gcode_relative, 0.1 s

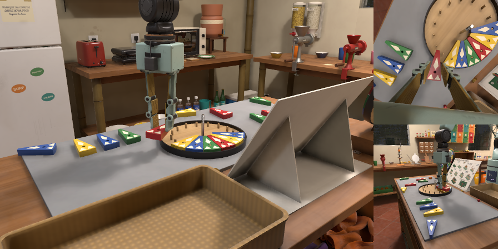R 791 125 112, 0 1 -100, -88 -47 -1, 39. Base. Camera 6 592 431, 76 -55 -34, -59 -81 -1

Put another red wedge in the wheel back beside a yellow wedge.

G91 G1 X-0.5 Y-15.0 Z-0.1 A0.0 B0.0 C-7.2 S27.3
